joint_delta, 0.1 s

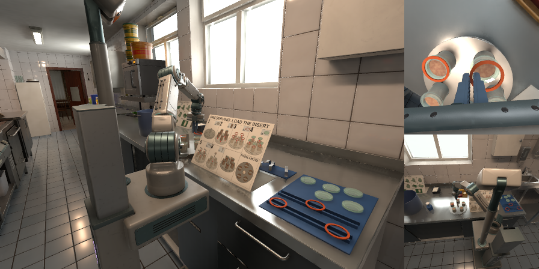R joints -55 42 -24 77 25 66 -15, 497 412 131, -9 9 -99, 65 -75 -12, 5. Torso joints 564. Base. Camera -233 -610 429, 59 76 -25, 78 -62 -3

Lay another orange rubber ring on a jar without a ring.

R499505504504501490498499 B500500500
